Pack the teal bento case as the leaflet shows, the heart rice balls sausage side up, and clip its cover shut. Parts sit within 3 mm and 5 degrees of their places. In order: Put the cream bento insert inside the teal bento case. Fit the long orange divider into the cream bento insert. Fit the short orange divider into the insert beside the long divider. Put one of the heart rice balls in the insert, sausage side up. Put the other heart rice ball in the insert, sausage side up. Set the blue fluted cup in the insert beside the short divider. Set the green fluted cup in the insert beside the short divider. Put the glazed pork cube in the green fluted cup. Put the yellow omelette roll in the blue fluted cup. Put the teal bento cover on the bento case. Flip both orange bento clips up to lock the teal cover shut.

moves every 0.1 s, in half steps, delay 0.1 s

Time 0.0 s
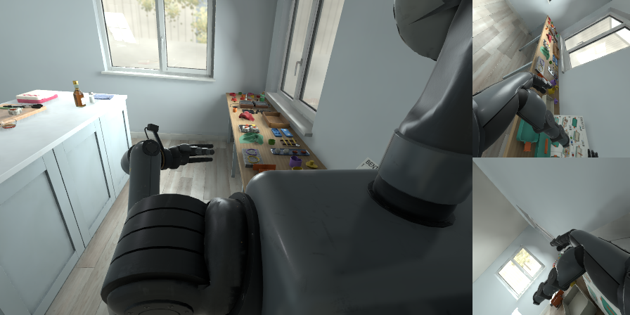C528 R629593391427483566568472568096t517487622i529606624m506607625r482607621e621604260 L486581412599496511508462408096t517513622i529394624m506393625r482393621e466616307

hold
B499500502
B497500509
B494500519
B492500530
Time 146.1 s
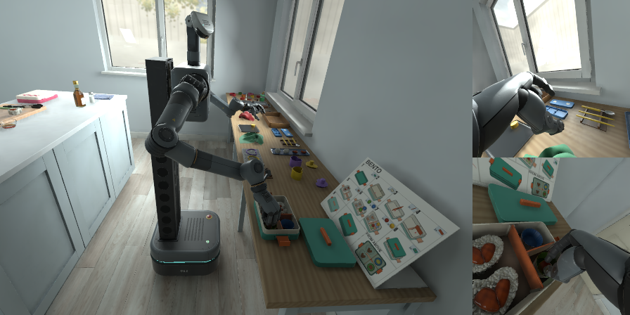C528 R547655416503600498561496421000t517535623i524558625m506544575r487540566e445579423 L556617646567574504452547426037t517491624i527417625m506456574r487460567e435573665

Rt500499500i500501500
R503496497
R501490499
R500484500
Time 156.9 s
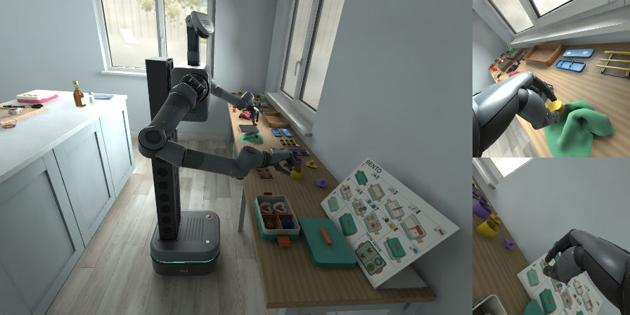C528 R568616454567574504565439546000t517535623i524558625m506544575r487540566e435584428 L548632653509599496458500409009t517472623i525436625m506456573r487460565e450572668

hold
B498500497
B491500486
B481501471
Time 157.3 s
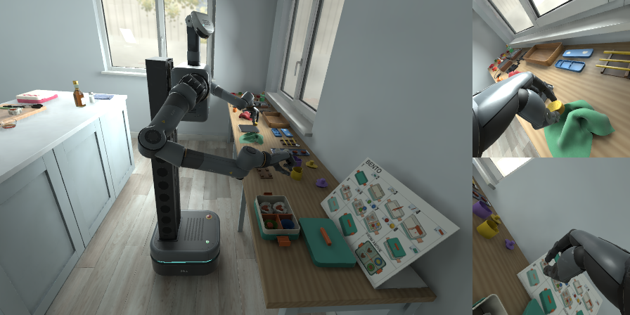C528 R567617453567574504565440546000t517535623i524558625m506544575r487540566e434584428 L548633652509599496458500409009t517472623i525436625m506456573r487460565e450572668

L494496498 B471501455
R490496496 L493494496 B463502444
L496496496 B457503436
R496498499 B452503429
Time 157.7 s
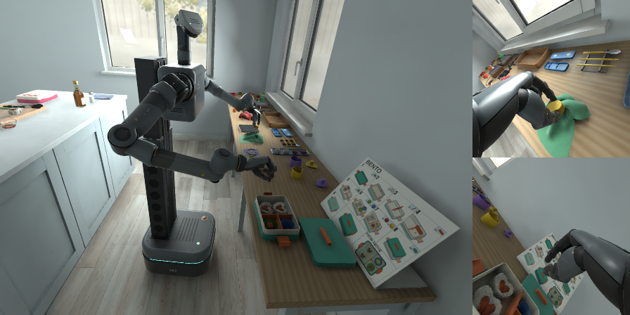C528 R540617436566575495571440537000t517535623i524558625m506544575r487540566e410584429 L549632636509599495446500416009t517472623i525436625m506456573r487460565e453572666

B450503428
B450503429
B453503431
B458503438
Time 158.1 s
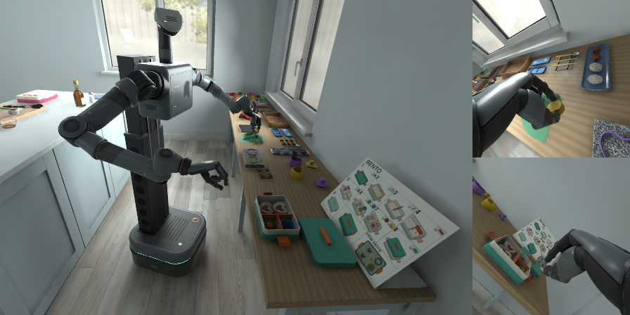C528 R498616420564574482576439522000t517535623i524558625m506544575r487540566e365584440 L546632614507599493431500428009t517472623i525436625m506456573r487460565e459572661

B464502448
L504502501 B472501461
R507502501 B481501475
L503502503 B492501487
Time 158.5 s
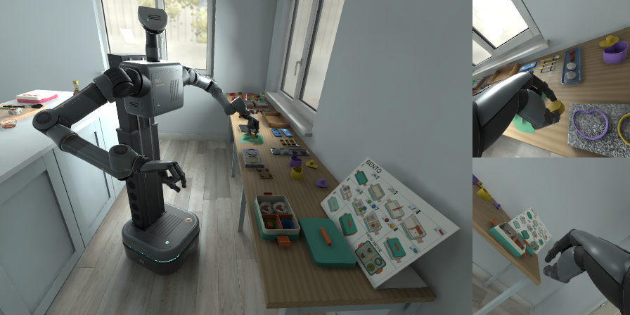C528 R461616412561574472579439510000t517535623i524558625m506544575r487540566e333584454 L540632596506599492420500440009t517472623i525436625m506456573r487460565e462572657

R508502499 B501501493
R507502498 B508500488
B513500475
B519500462
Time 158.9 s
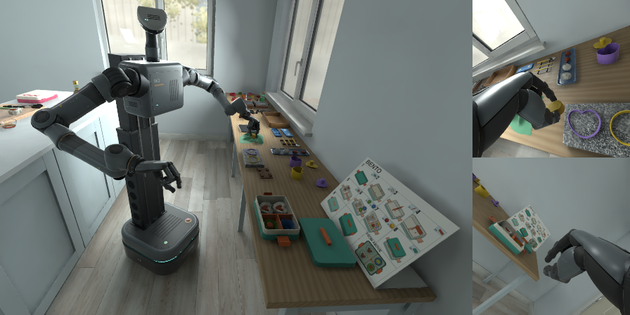C528 R457616410559574469579439507000t517535623i524558625m506544575r487540566e330584456 L542632591506599491417500444009t517472623i525436625m506456573r487460565e464572655

R497502497 B524499452
L501500496 B529499443
R500502497 B533498435
B536498429
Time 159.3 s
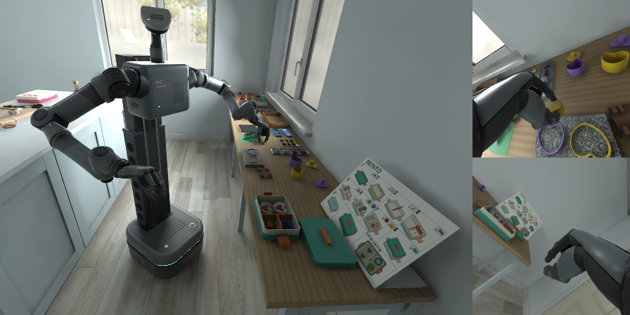C528 R445616397554574461579439495000t517535623i524558625m506544575r487540566e326584460 L555632563505599491410500456009t517472623i525436625m506456573r487460565e485572640

L500500497 B539497423
B542497420
R497502497500502500500 B543497418
L500500497 B544496418
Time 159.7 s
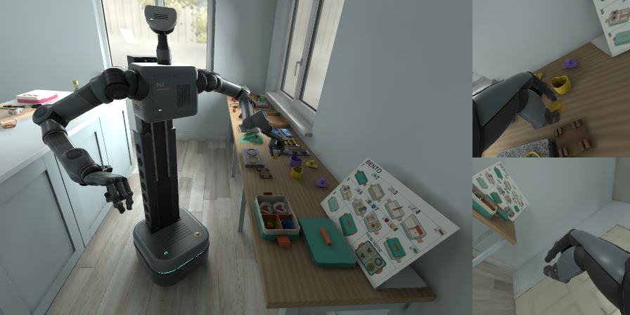C528 R423616379544574450576439478000t517535623i524558625m506544575r487540566e322584467 L568632517502599490403500477009t517472623i525436625m506456573r487460565e516572608

B543496418
B542496421
B539497428
R499498501 B537497433
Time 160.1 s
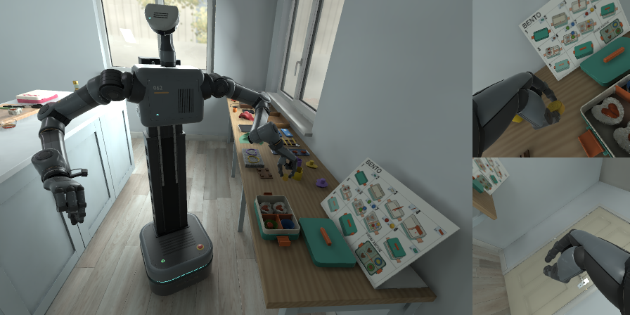C528 R396617366530574441569440459000t517535623i524558625m506544575r487540566e319584477 L570633465500599490400500501009t517472623i525436625m506456573r487460565e542572566

B534497440
B530498447
R501500501 L500498503 B525498457
B519499467
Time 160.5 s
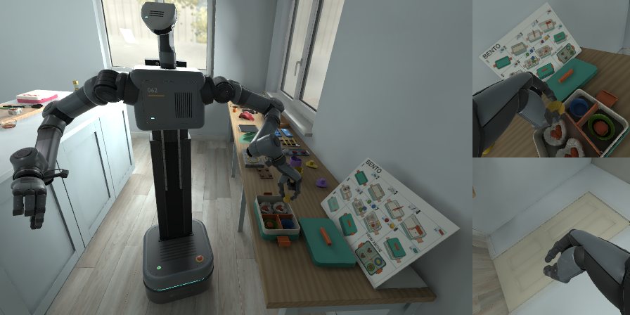C528 R375617360519575436560440448000t517535623i524558625m506544575r487540566e319584484 L564633427498600490402500519009t517472623i525436625m506456573r487460565e554572529

B513499476
R500496503 L500500506 B507499486
R503496503500498500500 L502500507 B503499496
L502498504 B502499508
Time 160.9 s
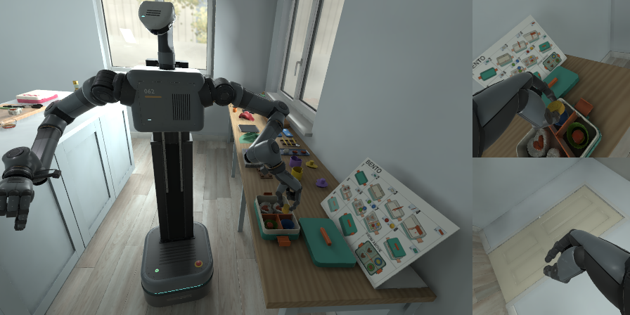C528 R368617359516574435557440444000t517535623i524558625m506544575r487540566e319584486 L560633414498600490403500525009t517472623i525436625m506456573r487460565e557572514

B504499521
R501502499 L501500499 B507499534
L503502500 B510499547
R504500496 B512500557
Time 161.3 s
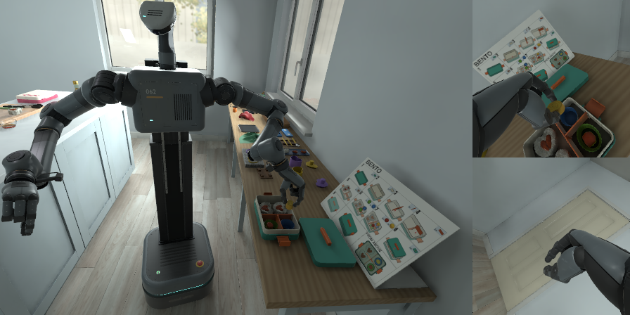C528 R375616355519574436560439448000t517535623i524558625m506544575r487540566e320584478 L565632420498599490402500520009t517472623i525436625m506456573r487460565e557572519

B514500567
L501500501 B516500574
R501500501 B517500579
L501500501 B517501583
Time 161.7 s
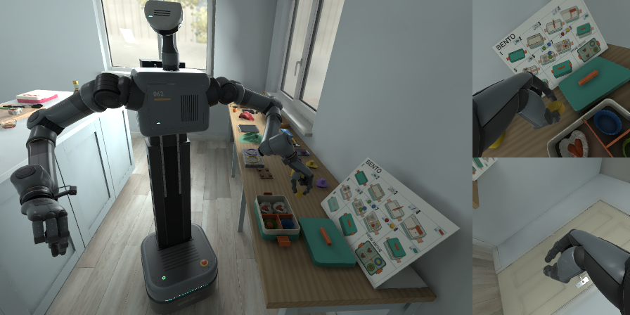C528 R409616340532574441569440461000t517535623i524558625m506544575r487540566e328584453 L581632442500599490400500500009t517472623i525436625m506456573r487460565e554572536

B517501585
R501500501 B517501583
B517501578
B515501572
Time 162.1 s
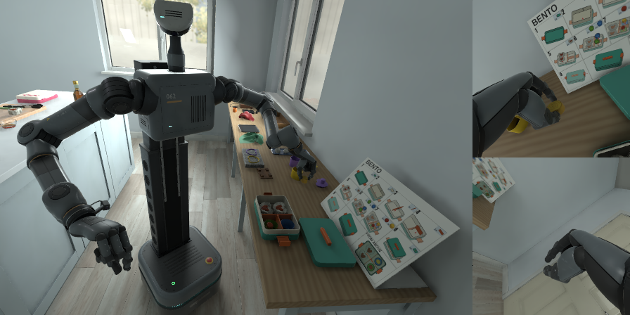C528 R450617332545575450577440478000t517535623i524558625m506544575r487540566e344584423 L593632472502599490403500476009t517472623i525436625m506456573r487460565e545571556

B514500565
B512500555
R497498500 B510500544
L499500499 B507500532
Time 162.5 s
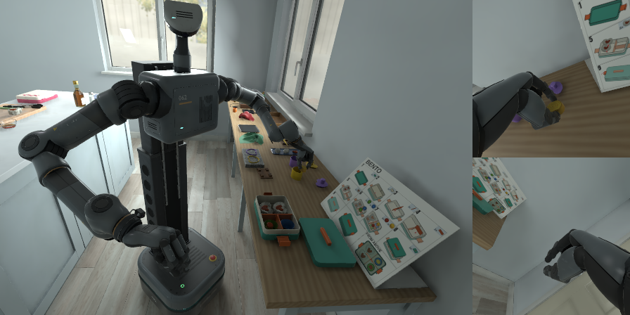C528 R481617333553575459579440492000t517535623i524558625m506544575r487540566e362584403 L597632495504599491408500460009t517472623i525436625m506456573r487460565e534571571

B504500518
R494500500 L499498499
L500498497
hold
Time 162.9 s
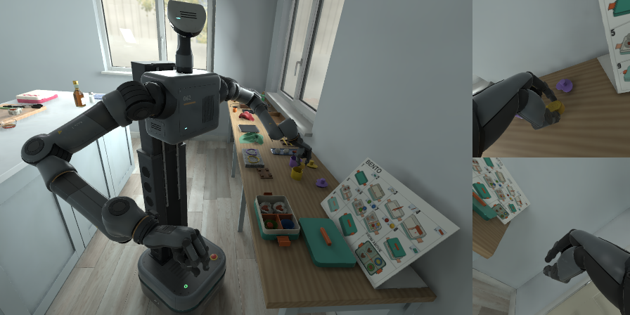C528 R489617334554575462580440496000t517535623i524558625m506544575r487540566e369584397 L598632502505599491411500455009t517472623i525436625m506456573r487460565e530572575

hold
L500500500
hold
hold
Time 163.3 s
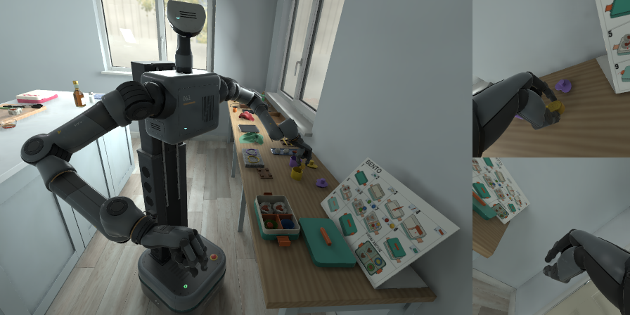C528 R488617334554575461580440496000t517535623i524558625m506544575r487540566e368584397 L598632501505599491410500456009t517472623i525436625m506456573r487460565e531572575

L490502478500504500500
L481504452500508500500
L473506422500512500500
L464510402500514500500
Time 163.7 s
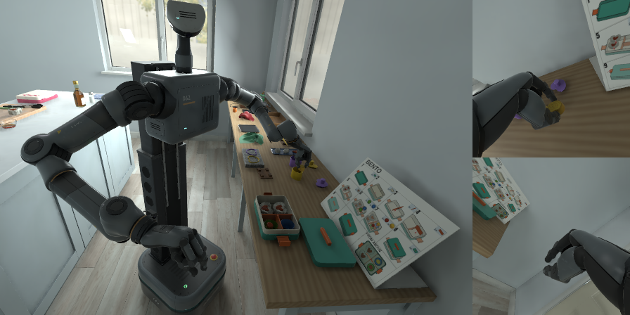C528 R488616334554574461580440495000t517535623i524558625m506544575r487540566e368584397 L595633494504599491409500459009t517472623i525436625m506456573r487460565e532575572

L459512389500516500500e533556433
L456512384500518500500e532554424
L454512382499520501500e529552419
L453512381499520501500e526548413
